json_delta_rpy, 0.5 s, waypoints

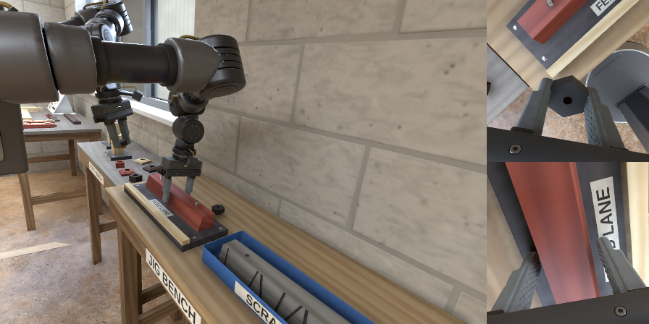R 468 -71 40, -15 -1 -99, -99 -2 15, 60. L 361 85 182, 19 -8 -98, -80 -59 -11, 34. Camera 130 -748 392, 63 72 -29, 77 -63 9

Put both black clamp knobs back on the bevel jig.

{"right": {"position": {"x": 12.5, "y": -15.9, "z": 60.8}, "rotation": {"roll": 1.2, "pitch": -4.2, "yaw": 8.2}}, "left": {"position": {"x": 0.1, "y": 0.0, "z": 0.1}, "grip": 0.22}}
